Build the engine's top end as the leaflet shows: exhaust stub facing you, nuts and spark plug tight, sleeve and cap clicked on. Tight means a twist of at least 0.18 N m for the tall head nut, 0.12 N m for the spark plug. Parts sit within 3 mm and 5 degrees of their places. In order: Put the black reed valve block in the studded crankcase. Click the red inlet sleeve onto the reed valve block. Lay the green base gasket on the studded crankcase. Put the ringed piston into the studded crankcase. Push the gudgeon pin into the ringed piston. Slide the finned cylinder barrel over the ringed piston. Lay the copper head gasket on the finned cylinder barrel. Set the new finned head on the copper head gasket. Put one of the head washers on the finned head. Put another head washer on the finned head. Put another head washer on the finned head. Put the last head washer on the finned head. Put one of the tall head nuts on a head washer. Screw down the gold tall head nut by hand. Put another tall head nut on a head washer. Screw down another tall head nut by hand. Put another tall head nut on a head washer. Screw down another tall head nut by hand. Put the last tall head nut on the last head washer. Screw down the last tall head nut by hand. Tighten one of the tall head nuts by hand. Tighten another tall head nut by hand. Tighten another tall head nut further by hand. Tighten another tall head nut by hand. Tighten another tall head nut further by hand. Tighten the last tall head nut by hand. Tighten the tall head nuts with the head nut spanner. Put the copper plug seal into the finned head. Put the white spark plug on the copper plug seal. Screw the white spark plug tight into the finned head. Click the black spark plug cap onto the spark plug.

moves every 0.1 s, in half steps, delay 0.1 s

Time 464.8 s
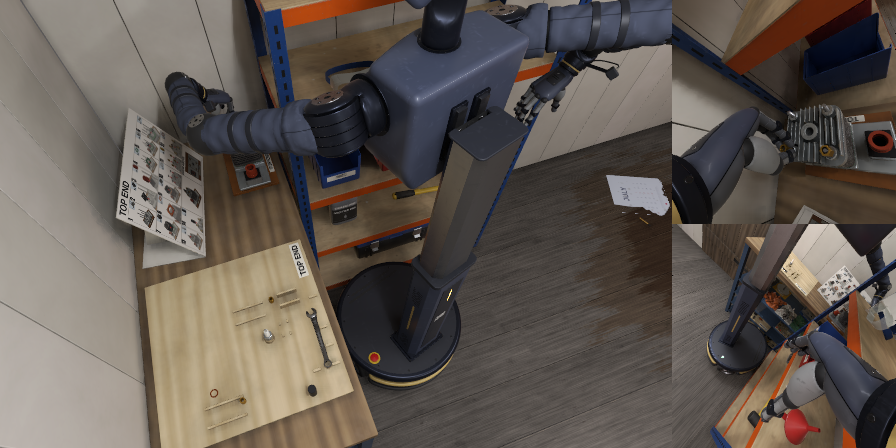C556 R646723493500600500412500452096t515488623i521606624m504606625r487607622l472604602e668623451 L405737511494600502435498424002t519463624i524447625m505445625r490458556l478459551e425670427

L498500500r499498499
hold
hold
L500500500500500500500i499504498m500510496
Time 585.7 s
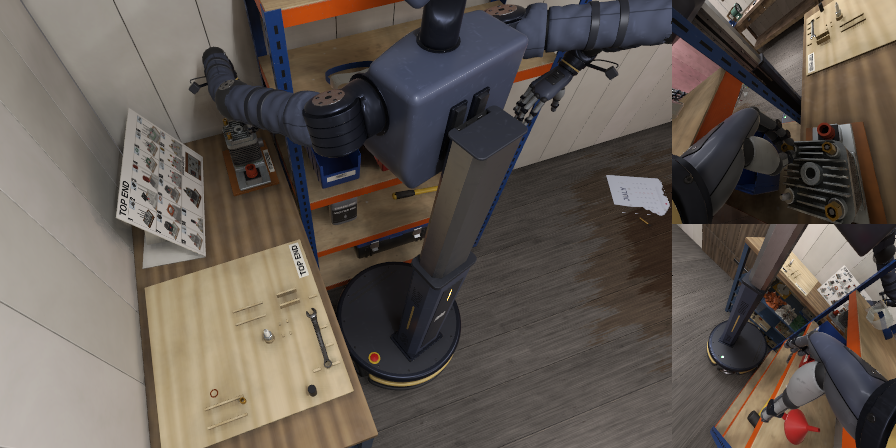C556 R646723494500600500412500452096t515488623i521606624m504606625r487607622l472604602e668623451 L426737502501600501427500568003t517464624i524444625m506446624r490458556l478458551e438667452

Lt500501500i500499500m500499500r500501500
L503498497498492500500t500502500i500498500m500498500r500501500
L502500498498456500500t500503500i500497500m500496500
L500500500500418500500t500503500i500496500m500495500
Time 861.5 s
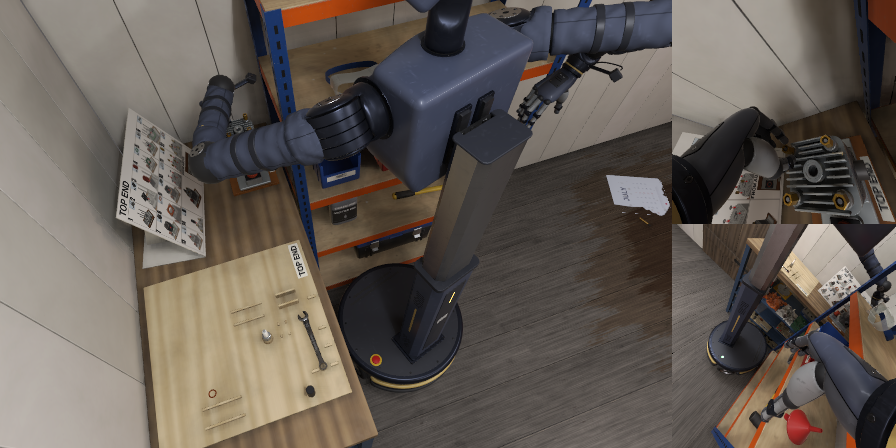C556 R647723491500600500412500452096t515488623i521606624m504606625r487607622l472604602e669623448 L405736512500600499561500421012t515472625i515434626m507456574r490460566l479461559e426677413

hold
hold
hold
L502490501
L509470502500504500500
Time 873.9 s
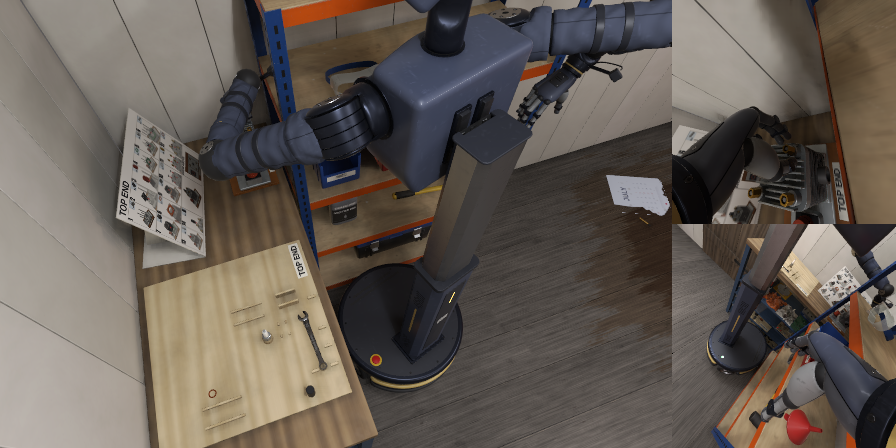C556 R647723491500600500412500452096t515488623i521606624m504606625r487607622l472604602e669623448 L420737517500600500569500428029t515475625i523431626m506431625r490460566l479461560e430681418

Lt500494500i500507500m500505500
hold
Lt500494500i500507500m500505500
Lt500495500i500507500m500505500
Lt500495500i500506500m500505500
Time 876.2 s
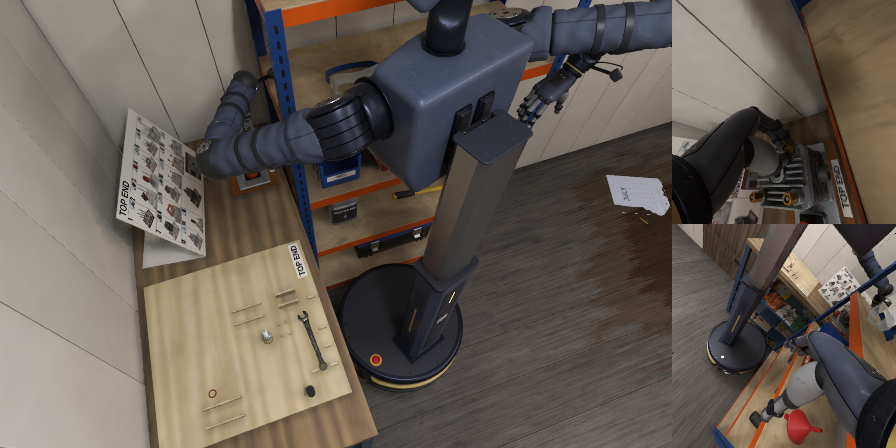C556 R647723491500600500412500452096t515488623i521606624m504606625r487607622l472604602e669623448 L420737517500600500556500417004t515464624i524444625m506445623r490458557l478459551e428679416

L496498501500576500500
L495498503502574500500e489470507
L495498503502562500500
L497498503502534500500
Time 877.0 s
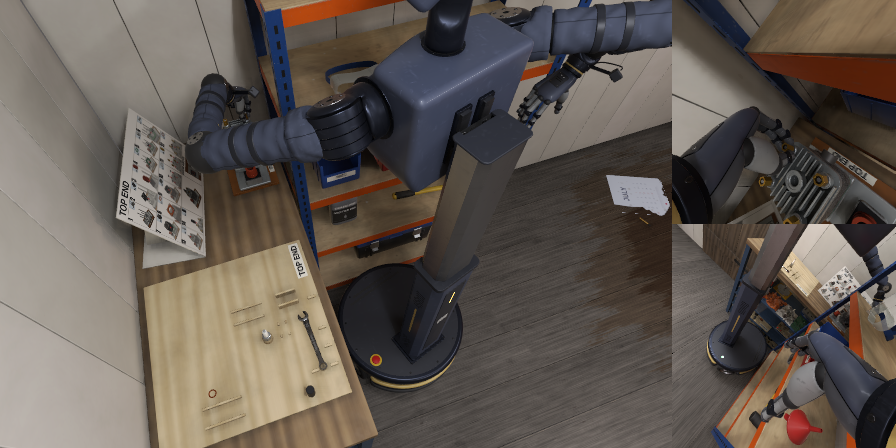C556 R647723491500600500412500452096t515488623i521606624m504606625r487607622l472604602e669623449 L420737517500600500489500401004t516463624i524444625m506445623r490458556l478459551e425673416

L497498503500538502500
L495498503500562500500
L495498503500572500500
L495498503500576500500
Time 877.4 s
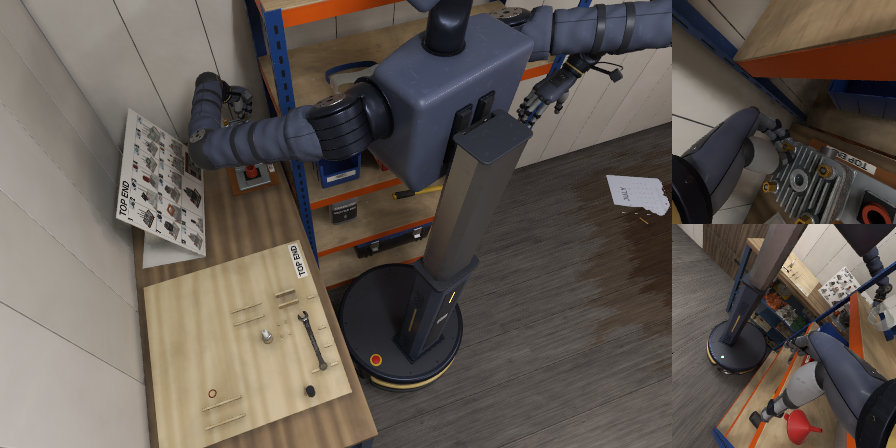C556 R647723491500600500412500452096t515488623i521606624m504606625r487607622l472604602e669623449 L420737517500600499465499406004t516463624i524443625m506445623r490457556l478459551e426673420

L495500505500578500500
L497498505502572500500t501488495i498512496
L497498503502544500500
hold
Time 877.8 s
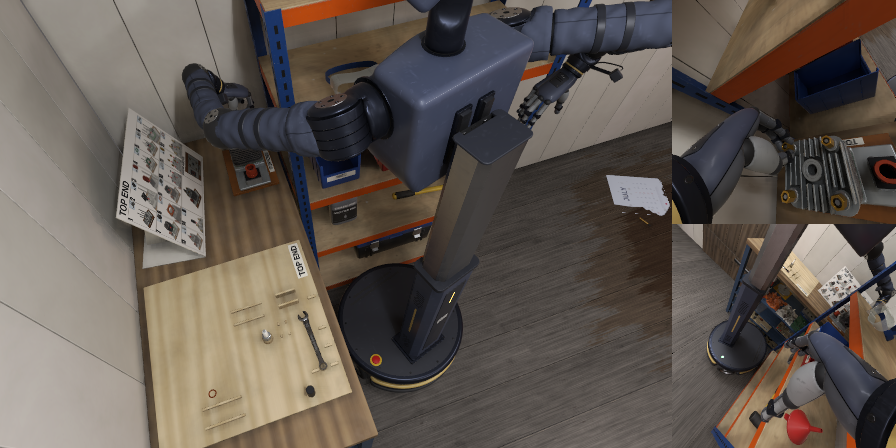C556 R647723491500600500412500452096t515488623i521606624m504606625r487607622l472604602e669623449 L420737517500600500421500439004t516462624i524442626m506445623r490457556l478459551e433672437

L499498502t500486496i497513496m500504499
hold
Lt500490497i498509497m500502499
Lt501497499i499502499m500500499
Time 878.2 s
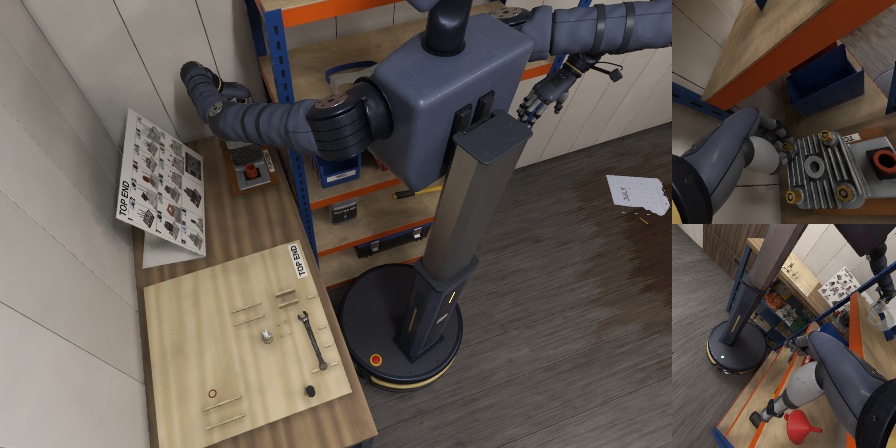C556 R647723491500600500412500452096t515488623i521606624m504606625r487607622l472604602e669623449 L420737517500600500417500444003t516463624i525443626m506445623r490457556l478459551e434672440

Lt501501499i500499499m500499499
Lt500502499i500497500m500497500
Lt500503499i500496499m500496500
Lt500504500i499495500m500495501r500500501
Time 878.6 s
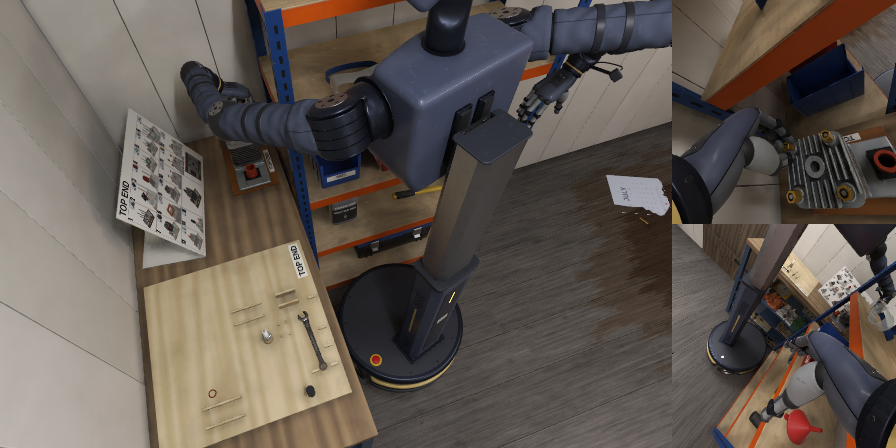C556 R647723491500600500412500452096t515488623i521606624m504606625r487607622l472604602e669623449 L420737517500600500417500444007t516464624i525441626m506444623r490457556l478459551e434672440

Lt499509500i500490499m500491501r500501502l500501504
Lt499508501i499491500m500492502r500502506l500501503
Li499496500m500494501r500501504l501502506
Lt500503501r500503504l501501504
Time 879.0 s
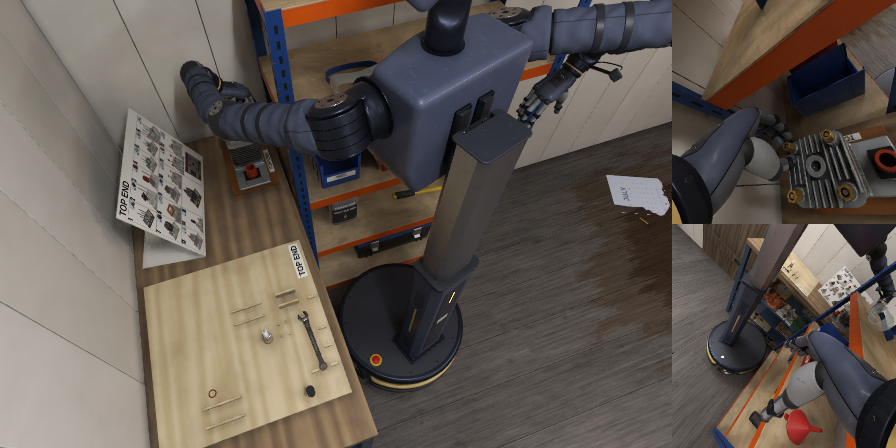C556 R647723491500600500412500452096t515488623i521606624m504606625r487607622l472604602e669623449 L419737518500600500417500444024t515472624i525431625m506435624r490458559l478460554e434671440

Lm500498500r500502504l501501504
Ll500500502
hold
Lr500499501l500500501
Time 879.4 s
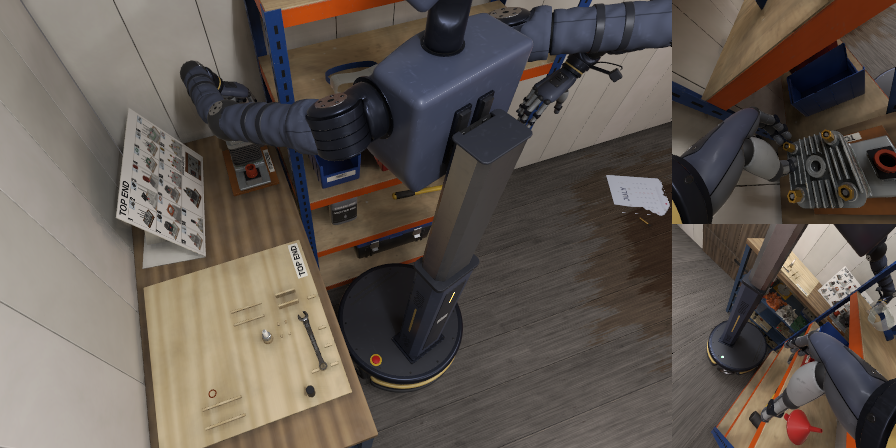C556 R647723491500600500412500452096t515488623i521606624m504606625r487607622l472604602e669623449 L419736518500600500417500444029t515475625i524431625m506431625r490461564l479461559e434671440

Lr500499501
Lr500499501
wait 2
L501500498
L501500498498492500500
L501500498498460500500
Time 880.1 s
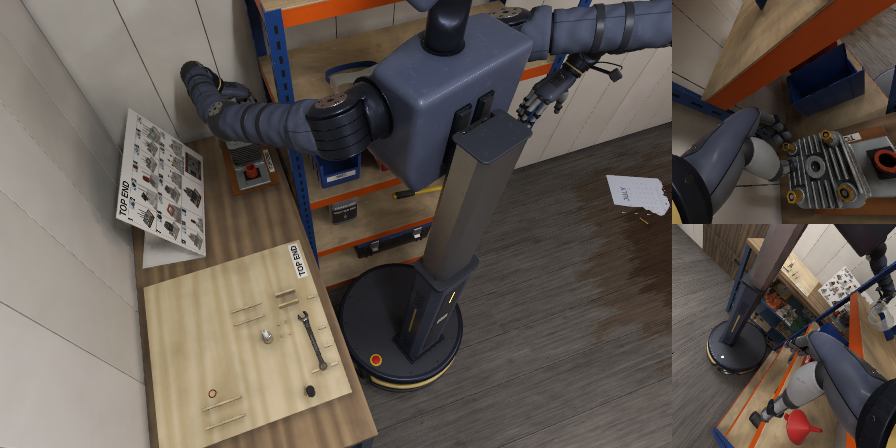C556 R647723491500600500412500452096t515488623i521606624m504606625r487607622l472604602e669623449 L420737517500600500417500444029t515475625i524431625m506431625r490460566l479461560e434672440

L500500498500430500500e461512411
L499500496502418500500
L501498498501418498500
L502500500502422500500
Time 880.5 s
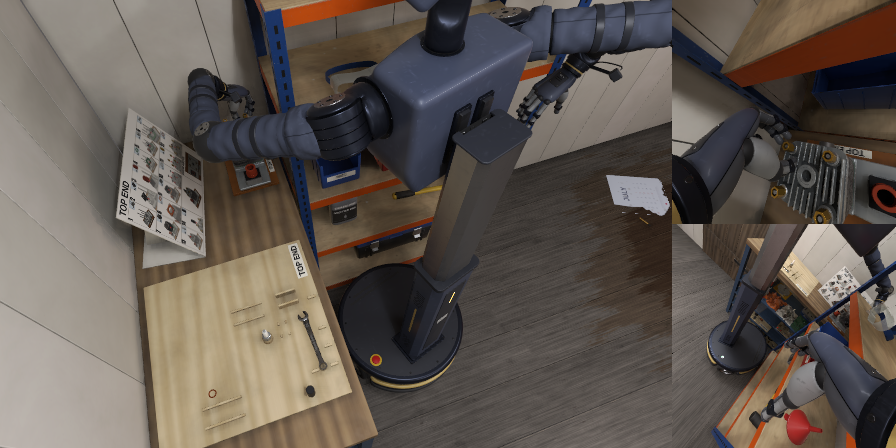C556 R647723491500600500412500452096t515488623i521606624m504606625r487607622l472604602e669623449 L420737517500600499455499411029t515475625i524431625m506431625r490460566l479461560e428673425

L502500501502424500500e488500456
L504500501502430500500e503522467
L500498502502454500500
L498498500502482500500
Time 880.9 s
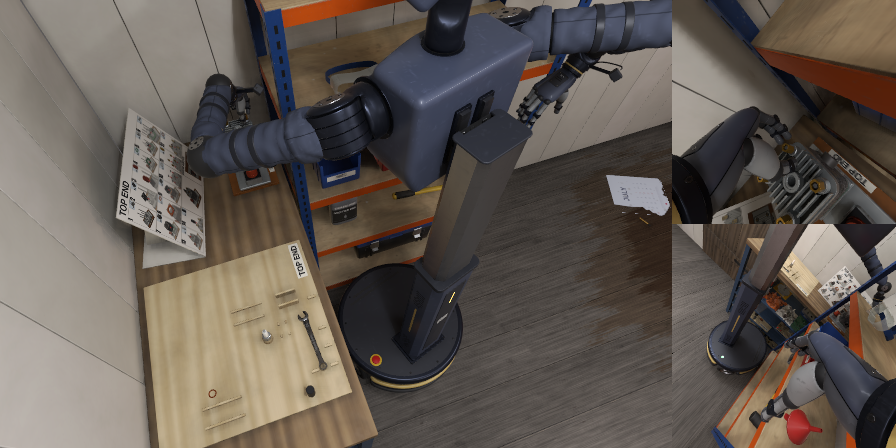C556 R647723491500600500412500452096t515488623i521606624m504606625r487607622l472604602e669623449 L420737517500600500506500400029t515475625i524431625m506431625r490460566l479461560e426675415

hold
hold
L500502500500500500500
hold
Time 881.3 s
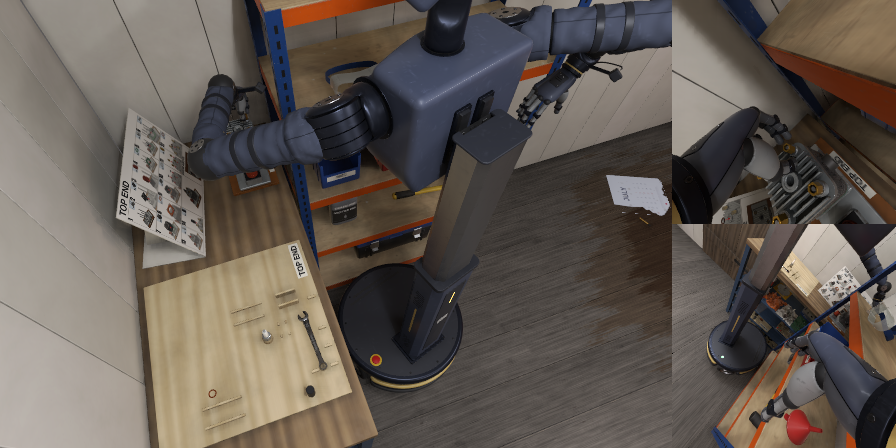C556 R647723491500600500412500452096t515488623i521606624m504606625r487607622l472604602e669623449 L420736517500600501509501400029t515475625i524431625m506431625r490460566l479461560e426676414

hold
L500500502
L500500502498498500500
L502500501
L502500501
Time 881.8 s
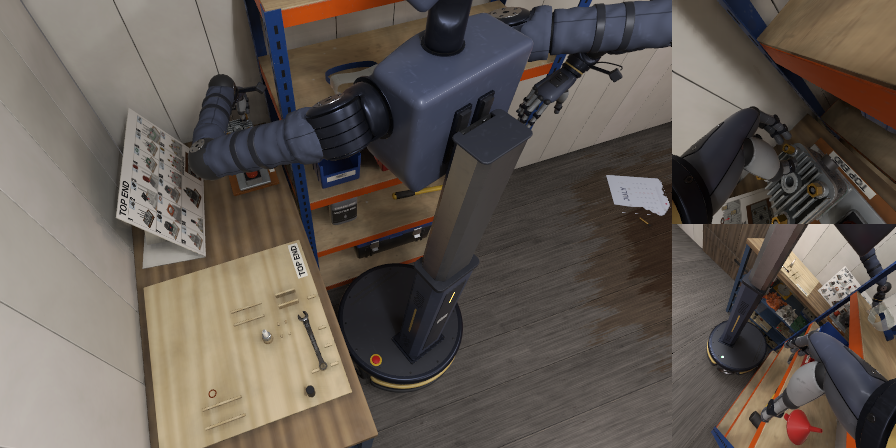C556 R647723491500600500412500452096t515488623i521606624m504606625r487607622l472604602e669623449 L420737517500600500510500401029t515475625i524431625m506431625r490460566l479461560e426676415

hold
hold
Lt500496500i500504500m500502501
Lt500494500i500505500m500504501
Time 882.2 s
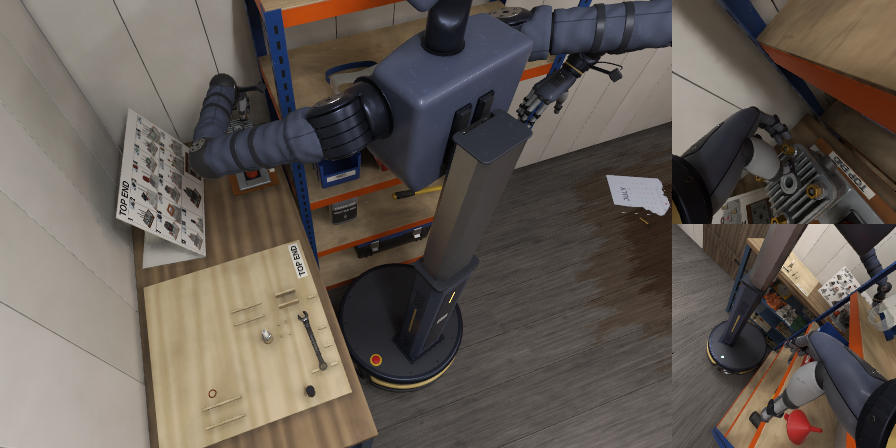C556 R647723491500600500412500452096t515488623i521606624m504606625r487607622l472604602e669623449 L420737517500600500510500401029t515475625i524431625m506431625r490460566l479461560e426676415

Lt500494500i500505500m500505500
Lt500495500i500506500m500506500
Lt500495500i500506500m500506500
Lt500495500i500506500m500505500
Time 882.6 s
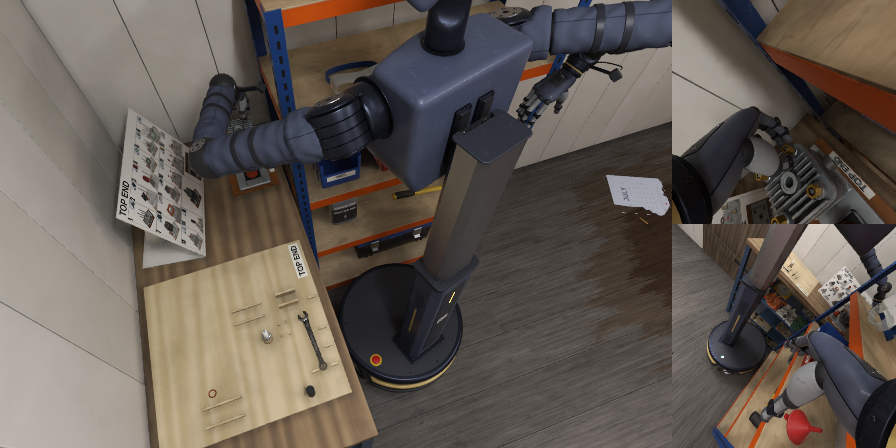C556 R647723491500600500412500452096t515488623i521606624m504606625r487607622l472604602e669623449 L420737517500600500510500401015t515468625i524438626m506438626r490460566l479461560e426676415

Lt500499500i500503500
Lt500495498i499502499m500502499l500500499
Lt501489496i499503498m500503498r500500497l501500497
Lt501491497
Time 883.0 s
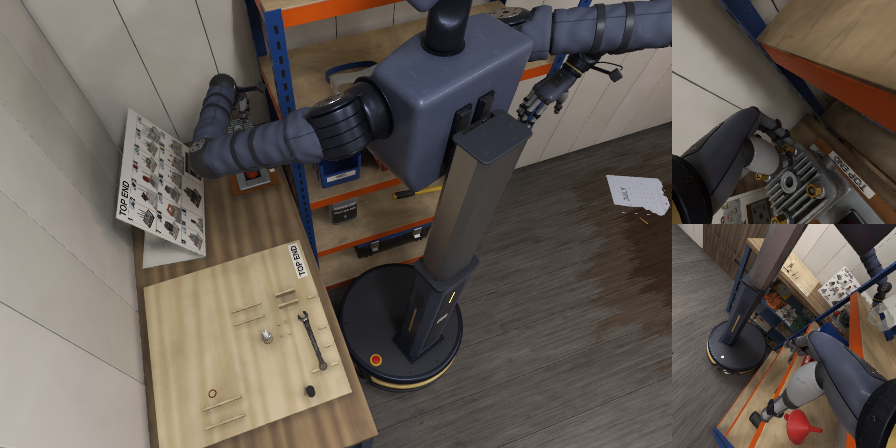C556 R647723491500600500412500452096t515488623i521606624m504606625r487607622l472604602e669623449 L420737517500600500510500401009t515466624i523442625m506442625r490460566l478461559e426676415

Lt500493498m500501499r500500497l501499497
Lt500492497i499503499m500501499r500500497l501500497
Lt501490497i499504499m500502499l500500498
Lt501489496i499505498r500500497l500500498
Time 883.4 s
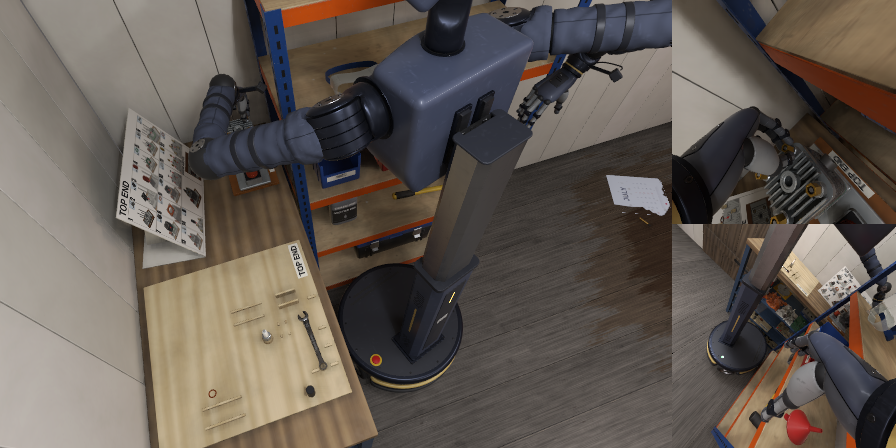C556 R647723491500600500412500452096t515488623i521606624m504606625r487607622l472604602e669623449 L420737517500600500510500401007t515465624i523443625m506444623r490460561l479461555e426676415

Lt501487496i499506498m500503499l500500498
Lt501485495i499506498m500503499r500499497l500499498
Ll500499498
Lt501485495i499507498m500504499
Lr499499499l500499499
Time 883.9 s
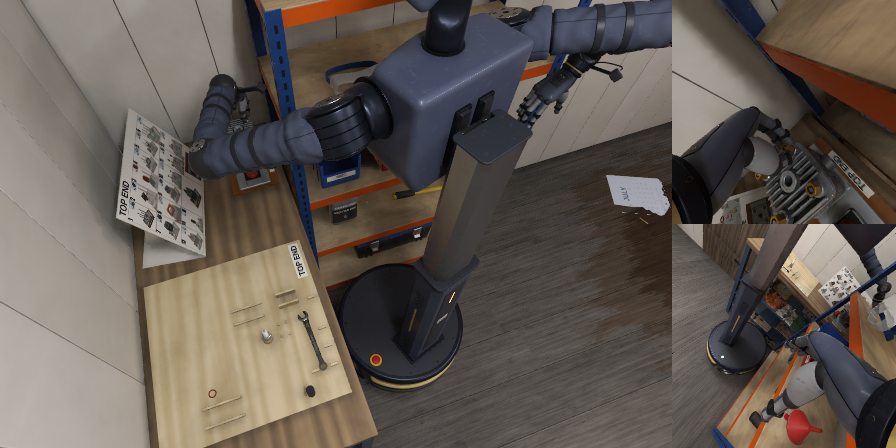C556 R647723491500600500412500452096t515488623i521606624m504606625r487607622l472604602e669623449 L420737517500600500510500401005t515464624i523443625m506445623r490459558l479460552e426676415

L499498502500504500500l500499499
L499500502500528500500m500503498r500499499
L499500502500556500500
L499500502500570500500
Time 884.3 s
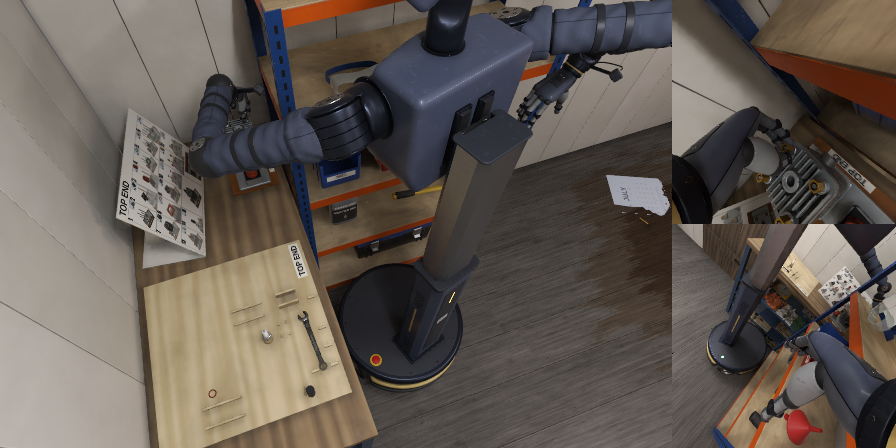C556 R647723491500600500412500452096t515488623i521606624m504606625r487607622l472604602e669623449 L420737517500600499496499400004t515464624i524444625m506445623r490458556l478459551e426676415

L501498504500570500500r499499499
L501498504502548500500
hold
hold
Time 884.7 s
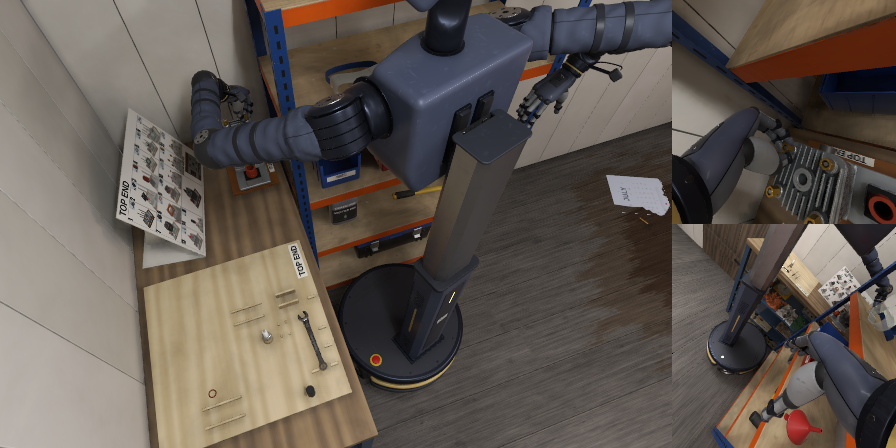C556 R647723491500600500412500452096t515488623i521606624m504606625r487607622l472604602e669623449 L420737517500600500457500410004t516464624i524443625m506445623r490457556l478458551e428676422

hold
L500498502500532500500
L500500502500562500500
L503500503500572500500i498509497m500505498
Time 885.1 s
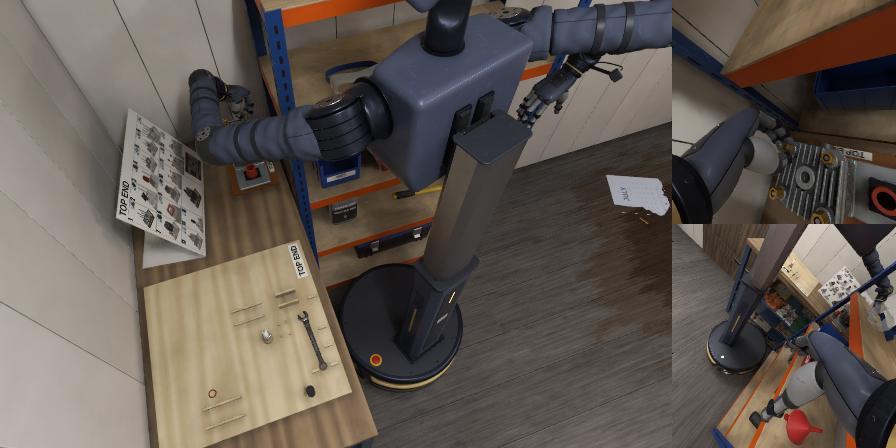C556 R647723491500600500412500452096t515488623i521606624m504606625r487607622l472604602e669623449 L420737517500600500443500418004t516463624i524443625m506445623r489457556l478458551e429676424

L503498503500568500500
L502498501500544500500
hold
hold
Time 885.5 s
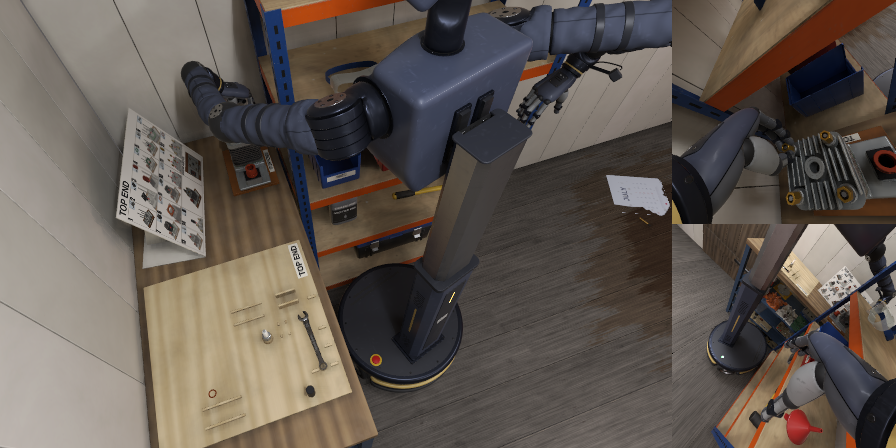C556 R647723492500600500412500452096t515488623i521606624m504606625r487607622l472604602e669623449 L420737517500600500416500446004t516464624i524444625m506445623r489457556l478458551e434673440

hold
Lt500492498i499504499m500502499
Lt500501500i500501500m500501500
Lt500501500i500499500m500498500
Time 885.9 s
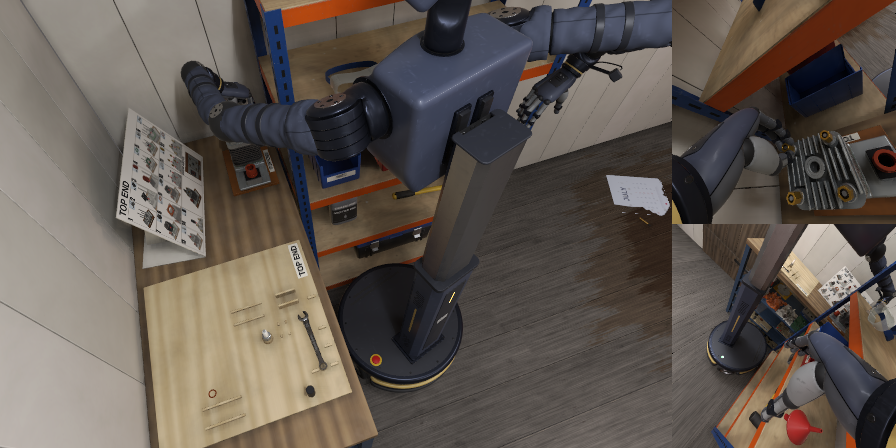C556 R647723491500600500412500452096t515488623i521606624m504606625r487607622l472604602e669623449 L420737517500600500416500446004t516464624i524443625m506445623r489457556l478458551e434672440

L502500500500502500500t500502500i500497500m500497500
Lt500503500i500496500m500495500
Lt500507500i500491500m500491501r500501502l500501501
L500500500t500509500i500491500m500490501r501503503l501503503
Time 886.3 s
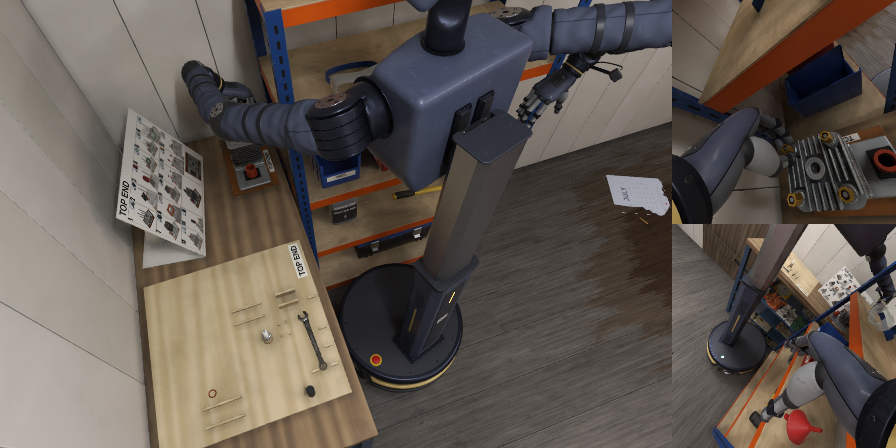C556 R647723491500600500412500452096t515488623i521606624m504606625r487607622l472604602e669623449 L420737517500600500415500447013t516468624i524440625m506441624r489457556l478459551e435672441

Lt500506500r500502506l501502505
Lm500496501r500501504
Ll500500502
Lr500500502l500500502
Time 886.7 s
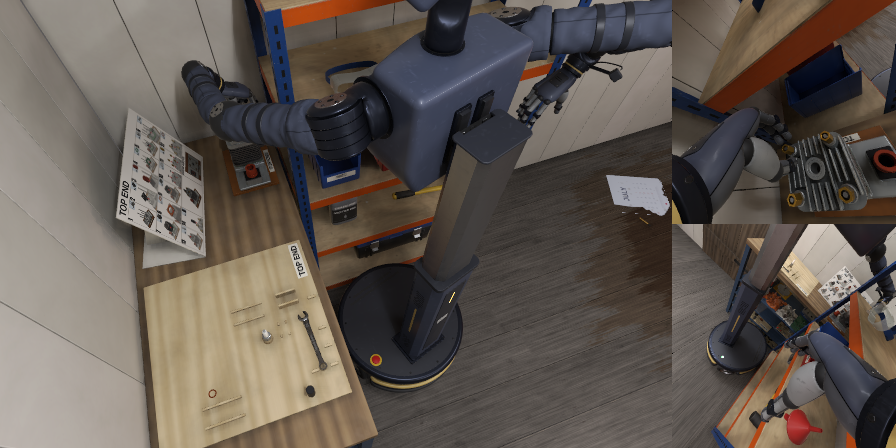C556 R647723491500600500412500452096t515488623i521606624m504606625r487607622l472604602e669623449 L421737517500600500416500446029t515475624i524432625m506431625r490460562l478461556e435672441

hold
Lr500500502
Lr500500502l501500502
Lr500500502
Lr500500502
Ll500500501
hold
Le494488499
Le490480500
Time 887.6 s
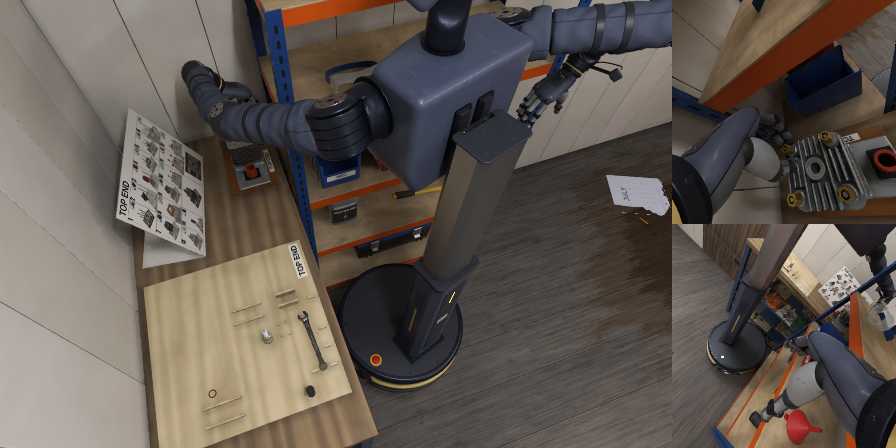C556 R647723491500600500412500452096t515488623i521606624m504606625r487607622l472604602e669623449 L420737517500600500416500446029t515475624i524432625m506431625r490460566l479461560e435672441

hold
Le492484500
hold
hold
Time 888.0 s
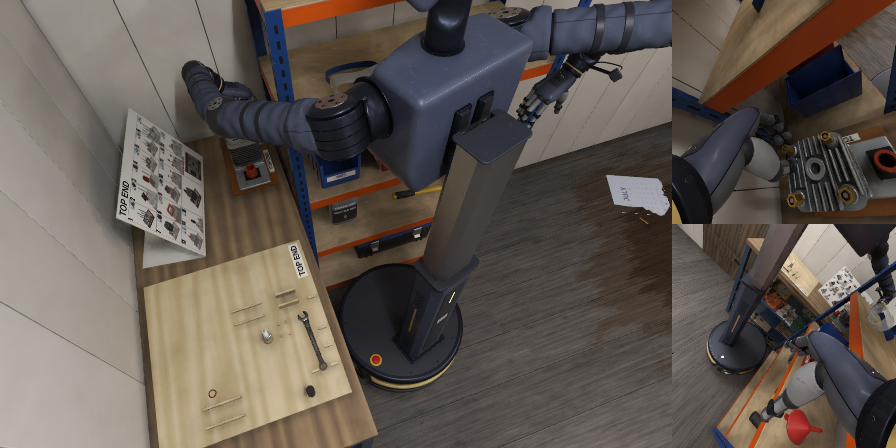C556 R647723491500600500412500452096t515488623i521606624m504606625r487607622l472604602e669623449 L421737517500600500415500447029t515475624i524432625m506431625r490460566l479461560e433669441

hold
L500500500
L498498499
L498498499500494500500
L498500499500464500500
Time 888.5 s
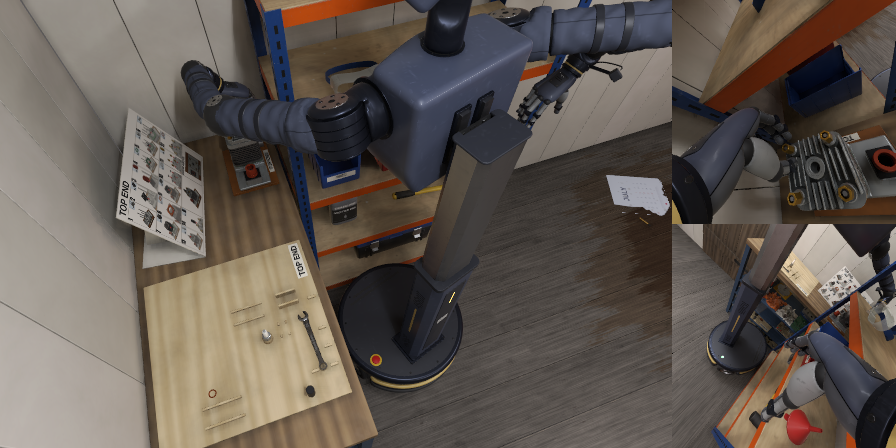C556 R647723491500600500412500452096t515488623i521606624m504606625r487607622l472604602e669623448 L420736517500600500416500446029t515475624i524432625m506431625r490460566l479461560e433668441

L498502499500434500500
L497498497500422500500e460492415
L500498498502422500500
L502498500502426500500
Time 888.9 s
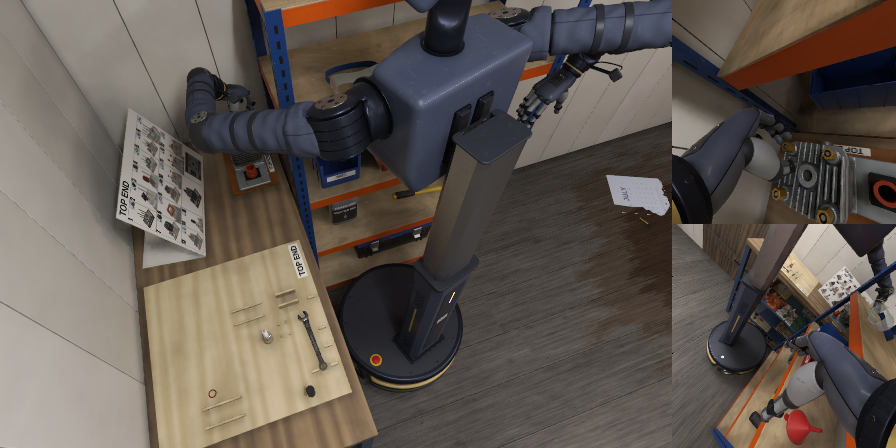C556 R647723491500600500412500452096t515488623i521606624m504606625r487607622l472604602e669623449 L420737517499600499449499414029t515475624i524432625m506431625r490460566l479461560e426668427

L504500501502432500500
L502500501502436500500e489490472
L502500500501438498500e499516478
L500502498500434498500e510542479
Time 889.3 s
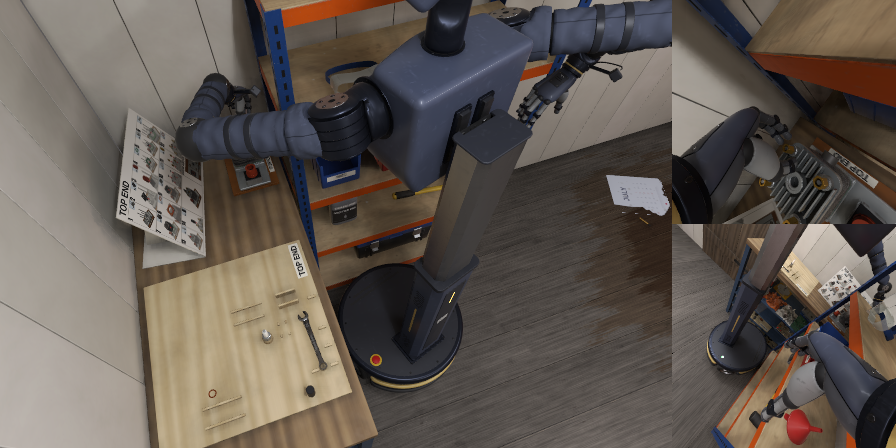C556 R647723491500600500412500452096t515488623i521606624m504606625r487607622l472604602e669623448 L420737517500600500497500400029t515475624i524432625m506431625r490460566l479461560e422664418

L498500500500430500500e520558487
L499498502500424502500e527562500
L499500502500414502500
L500500502500424502500
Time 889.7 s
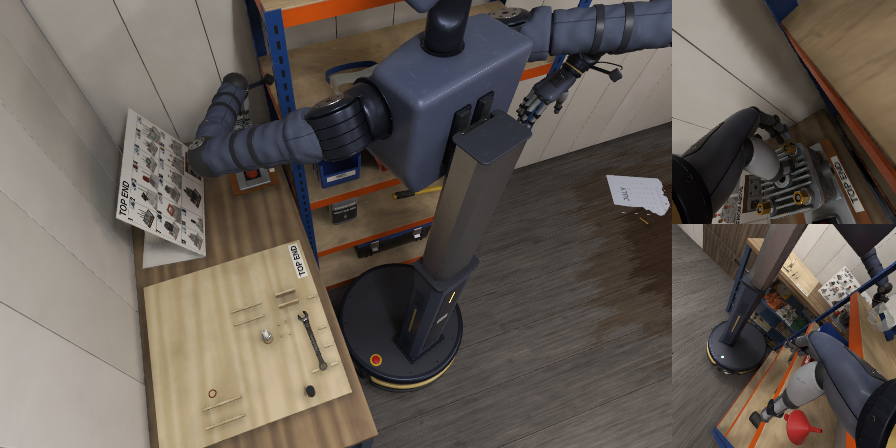C556 R647723491500600500412500452096t515488623i521606624m504606625r487607622l472604602e669623448 L420736517501600500549500413029t515475624i524432625m506431625r490460566l479461560e426675415

L500498502500458502500
hold
hold
hold
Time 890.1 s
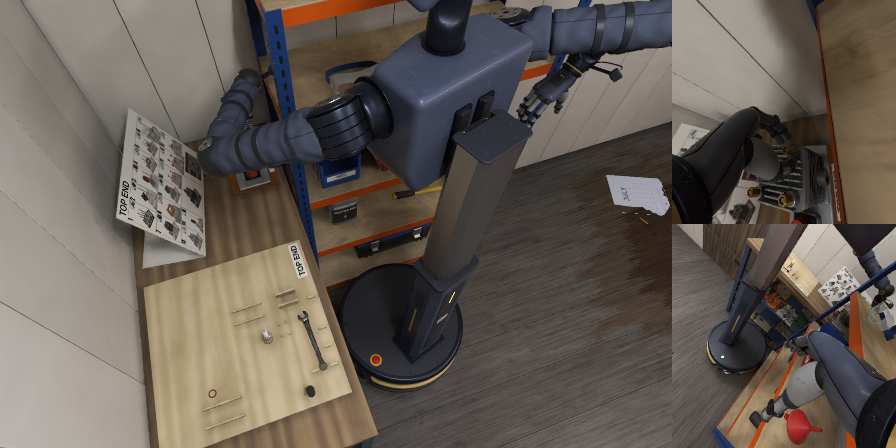C556 R647723492500600500412500452096t515488623i521606624m504606625r487607622l472604602e669623448 L420736517500600501571501429029t515475624i524432625m506431625r490460566l479461560e429680419

hold
hold
hold
hold
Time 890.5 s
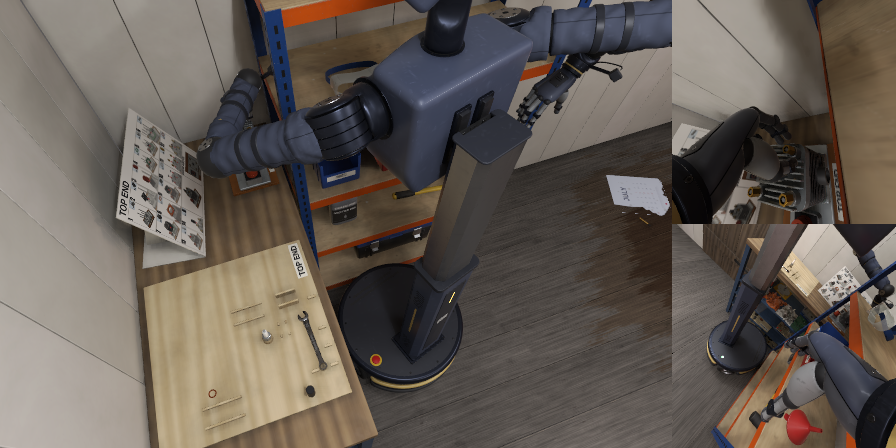C556 R647723491500600500412500452096t515488623i521606624m504606625r487607622l472604602e669623448 L420736517500600501571501429029t515475624i524432625m506431625r490460566l479461560e429680419

L500502498
hold
hold
hold
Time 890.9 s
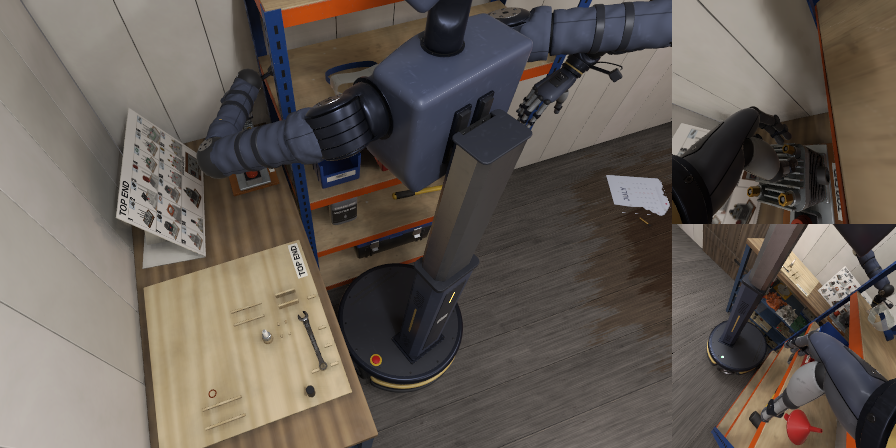C556 R647723491500600500412500452096t515488623i521606624m504606625r487607622l472604602e669623448 L420737517500600501571501429029t515475624i524432625m506431625r490460566l479461560e429680419

Lt500497500i500504500m500503500
Lt500495500i500505500m500505500
Li500505500m500505500
L500500500t499496500i500505500m500505500
Lt499496500i500505500m500505500
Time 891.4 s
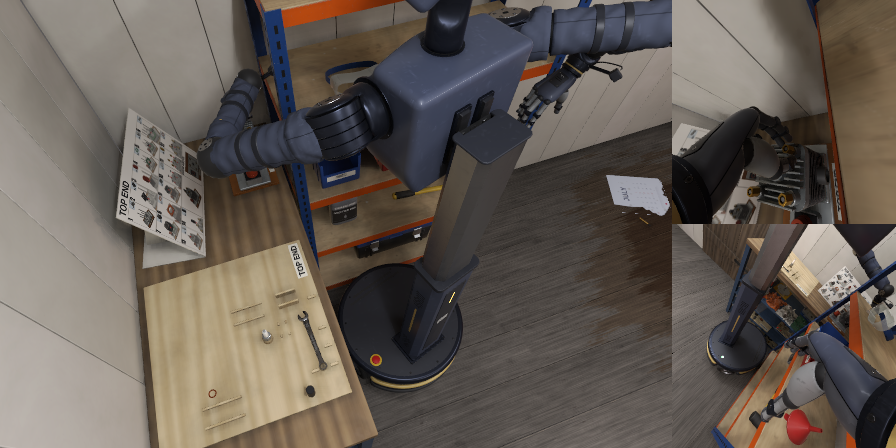C556 R647723491500600500412500452096t515488623i521606624m504606625r487607622l472604602e669623448 L420737517500600501571501429019t516471624i524437625m506436625r490460566l479461560e429680419

Lt500496500i500506500m500505500
Lt500496500m500505500
Lt500499499i499501499m500501499
Lt501494498i499502499m500502499r500500499l500500499
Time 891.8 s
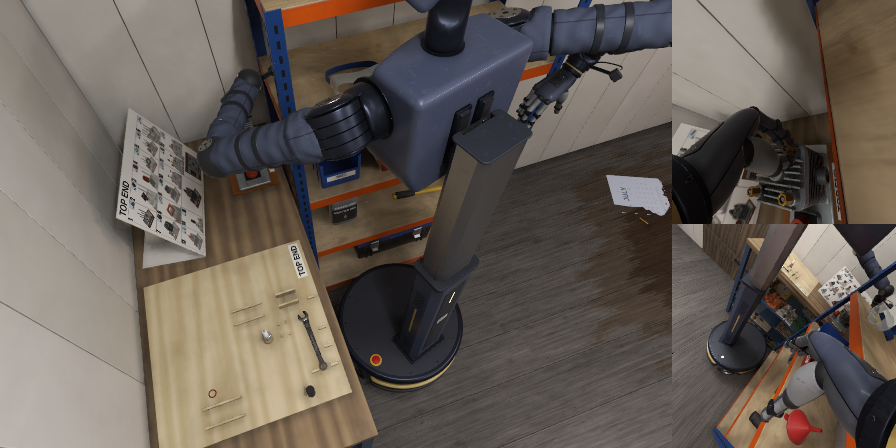C556 R647723491500600500412500452096t515488623i521606624m504606625r487607622l472604602e669623448 L420737517500600501571501429010t515468625i524443626m506443625r490460566l479461560e429680419

Lt501488496i499505498m500504498r500500497l501500497
Lt501486496i499506498m500505498
Lr500500497l501499497
Lt502486495i499506498m499504498r500500497l501500497
Lt502485495l500500498
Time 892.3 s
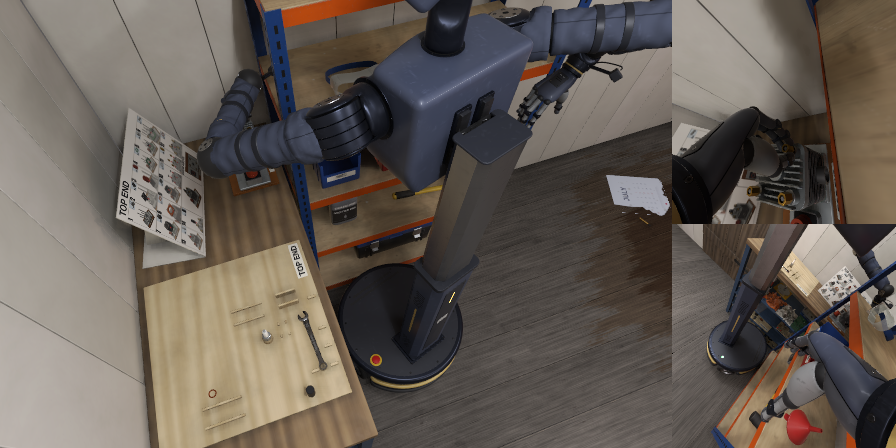C556 R647723491500600500412500452096t515488623i521606624m504606625r487607622l472604602e669623448 L420737517500600501571501429007t515466624i524444625m506444624r490460563l479461557e429680419

Lt502484495i498507498m500506498r500500497l500500498
Ll500500498
Li498508497m500505498r500499497l500499498
hold
